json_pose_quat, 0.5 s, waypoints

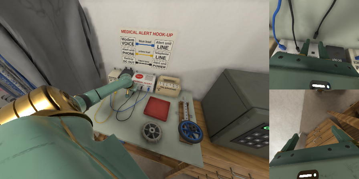R 374 -319 775, 0 0 -100, 0 100 0, 110. L 510 500 847, 46 19 -87, -38 92 0, 29. Base. Head 47 43. Camera 112 60 1411, 50 53 -68, 73 -69 0
{"right": {"position": [0.374, -0.319, 0.775], "rotation": [0.001, 0.000, -1.000, 0.000], "gripper": 0.110}, "left": {"position": [0.510, 0.500, 0.847], "rotation": [0.254, -0.187, 0.947, 0.052], "gripper": 0.029}, "base": [0.000, 0.000, 0.000], "head": [0.812, 0.750]}

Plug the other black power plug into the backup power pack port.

{"left": {"position": [0.509, 0.502, 0.836], "rotation": [0.256, -0.178, 0.949, 0.048], "gripper": 0.023}}
